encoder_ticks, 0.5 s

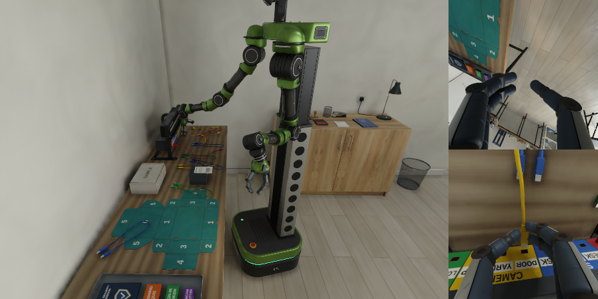R joints 36 31 44 -32 -58 -101, 540 -596 864, 13 9 -99, 17 98 11, 7, tips 0 -12 145, 12 11 147, -12 14 147. L joints 33 -23 128 -28 -111 -35, 281 427 991, 33 34 -88, -94 6 -33, 22, tips 0 20 146, 12 -19 147, -12 -19 147. Torso joints 776. Base. Camera 637 1314 1706, -20 -86 -46, -97 23 -1
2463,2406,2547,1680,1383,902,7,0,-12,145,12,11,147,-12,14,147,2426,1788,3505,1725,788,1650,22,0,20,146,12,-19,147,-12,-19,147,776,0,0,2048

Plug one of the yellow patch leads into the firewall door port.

2459,2451,2469,1674,1406,923,0,0,-3,142,12,4,144,-12,5,144,2426,1788,3505,1725,789,1650,22,0,20,146,12,-19,147,-12,-19,147,776,0,0,2048
